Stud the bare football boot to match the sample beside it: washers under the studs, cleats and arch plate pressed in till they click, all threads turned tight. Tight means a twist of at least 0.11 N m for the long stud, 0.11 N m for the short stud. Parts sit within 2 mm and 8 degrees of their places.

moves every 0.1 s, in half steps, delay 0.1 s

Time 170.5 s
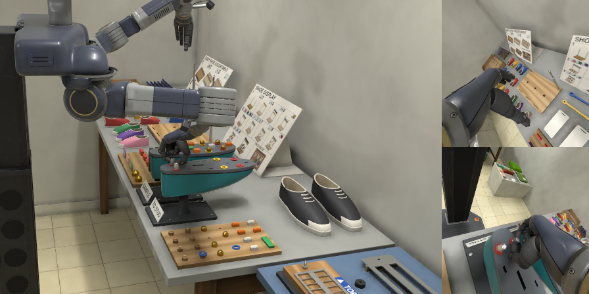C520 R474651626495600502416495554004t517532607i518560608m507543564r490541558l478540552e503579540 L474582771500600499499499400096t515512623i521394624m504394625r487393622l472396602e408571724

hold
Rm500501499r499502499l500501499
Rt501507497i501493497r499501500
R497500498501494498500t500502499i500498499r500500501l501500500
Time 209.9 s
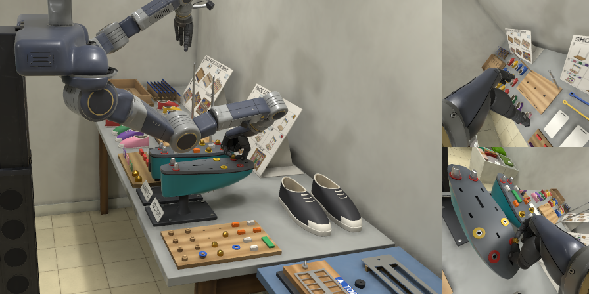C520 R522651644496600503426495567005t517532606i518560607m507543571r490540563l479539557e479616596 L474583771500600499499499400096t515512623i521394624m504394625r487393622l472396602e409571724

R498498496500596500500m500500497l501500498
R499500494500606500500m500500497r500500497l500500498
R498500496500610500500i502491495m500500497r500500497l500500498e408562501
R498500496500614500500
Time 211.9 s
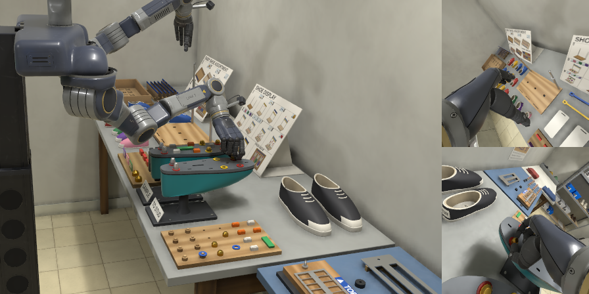C520 R521651643504600496553494416005t517533606i519560608m507545562r490543556l478542551e447617615 L474583771500600499499499400096t515512623i521394624m504394625r487393622l472396602e409571724

R501498496499494502500t501504498i501496498
R501500496500486500500t500499500i500500501e488506499
R502500497500464500500t500498500i500502500
R502500497502438501500t500497501i500503500
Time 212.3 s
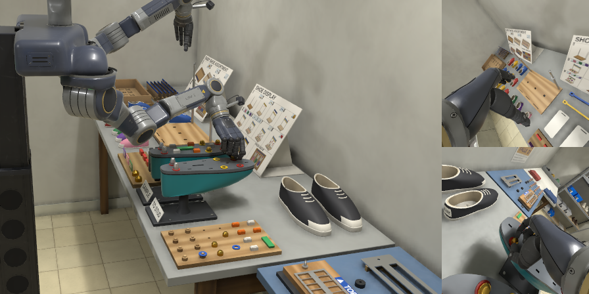C520 R521651643504600496557494418006t517532606i519560608m507545562r490543556l478542551e446618615 L474582771500600499499499400096t515512623i521394624m504394625r487393622l472396602e409571724

R501500496502412501500t500497501i500503499
R501500496500394500500t500498500
R500498497498386499500t500498499
R500498497500384500500t500500499i499501500m500499503r500499502l500499502
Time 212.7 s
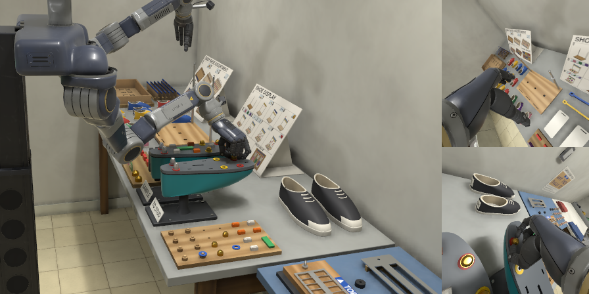C520 R521652643504600499594496466011t517529607i519564608m507545562r490543556l478542551e437632606 L474583771500600499499499400096t515512623i521394624m504394625r487393622l472396602e409571724

R501500498500384500500m500498507r500499504l500499503
R503500500501384498500t500501500m500499508l501498506e527520473
R502498501503382500500m500499507r500499506l500499504
R500498500502382501500m500500505l500500503
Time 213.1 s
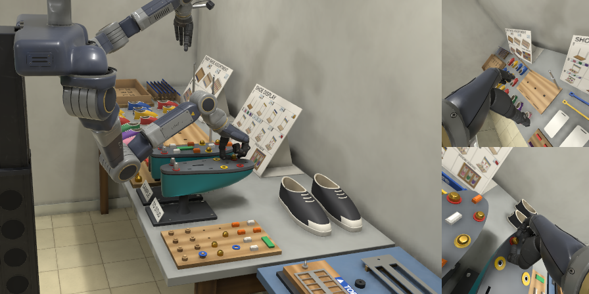C520 R522652643505600501586495550010t518529606i518565608m507543569r490542559l478541554e439641597 L474582771500600499499499400096t515512623i521394624m504394625r487393622l472396602e409571724

R500498500502384501500r500499504l500500502
R500498500502384501500r500499503e592456509
R497498500500382503500r500500502
R497498500500382503500l501500501
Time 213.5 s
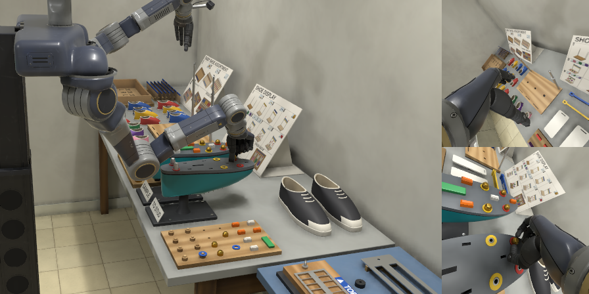C520 R522652644502600504518496598010t518529606i518565608m507543573r490540565l478540558e455636596 L474582771500600499499499400096t515512623i521394624m504394625r487393622l472396602e409571724

R497498498500390503500m499500501r500500501
R497496498500398503500
R495496497502412501500l500499501
R496496495502430501500
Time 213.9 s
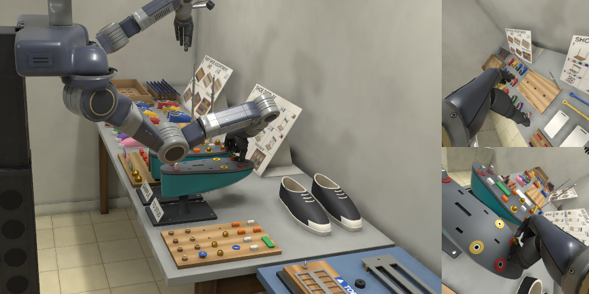C520 R522652645497600503433496574010t518529606i518565608m506543574r490540566l479540559e478617596 L474583771500600499499499400096t515512623i521394624m504394625r487393622l472396602e409571724

R496498495502456501500
R498498496500482500500
hold
hold
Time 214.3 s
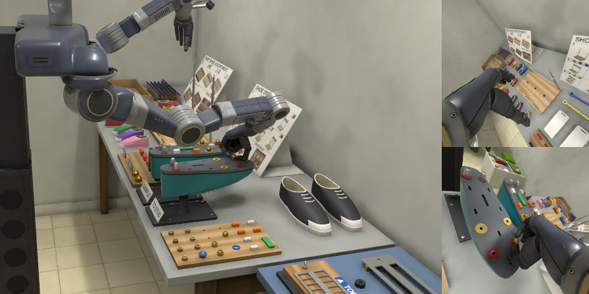C520 R521652644496600503415495553010t518529606i518565608m506543574r490540566l478539559e483610595 L474583771500600499499499400096t515512623i521394624m504394625r487393622l472396602e409571724

Rt500502500i500498500
R495498497500502500500t500505500i501495500
R495498497500506500500
R498498496500508500500i500495500
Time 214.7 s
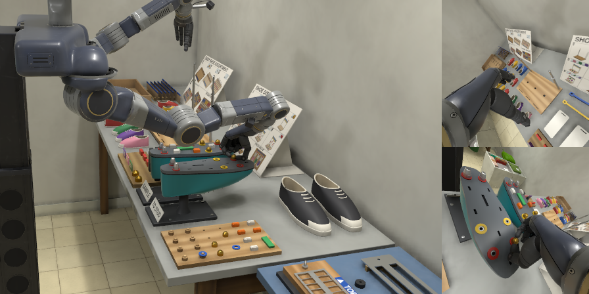C520 R521651644496600502416495554006t517531607i518562608m506543574r490540566l478539559e483610596 L474583771500600499499499400096t515512623i521394624m504394625r487393622l472396602e409571724

R498498496500512500500t500499499i500498499
R497498498500520500500t501503498i501495497m500500498r500500498l500500499
R498498496501538498500t501507496i502492495m501500497r500500497l501500497e469540505
R501498496501560498500t501509496i501492495m501500497
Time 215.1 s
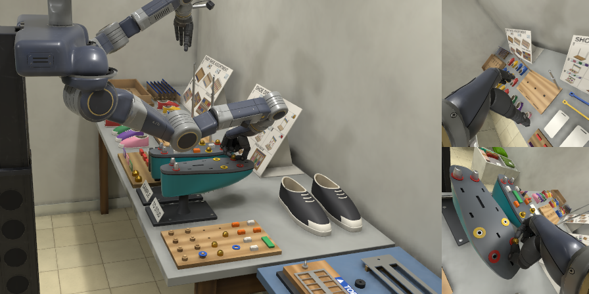C520 R521651644496600503424495565005t517531606i519560608m506543573r490540565l478539559e481614596 L474583771500600499499499400096t515512623i521394624m504394625r487393622l472396602e409571724

R501498496500582500500t501510496i501491496m500500497r500500497l501501497
R499498494500598500500m500500497r500500497l501501498
R499500494500608500500m500500497r500500497l500500498e410566505
R499500494500612500500m500500497r500500497l500500498
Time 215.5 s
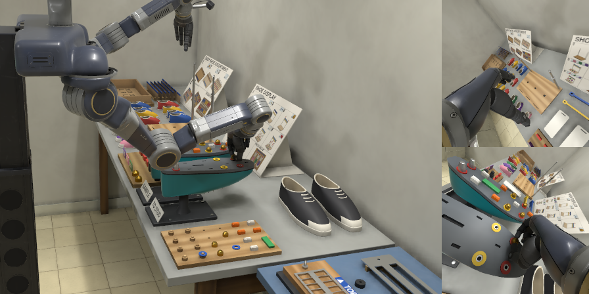C520 R522651644500600505489495599004t517532606i518560608m506543569r490540561l479540555e462632597 L474582771500600499499499400096t515512623i521394624m504394625r487393622l472396602e409571724

R499500494500614500500
R499500494500614500500m500500497r500501497l500501498
R498500496500614500500e423524501
R498500496500614500500
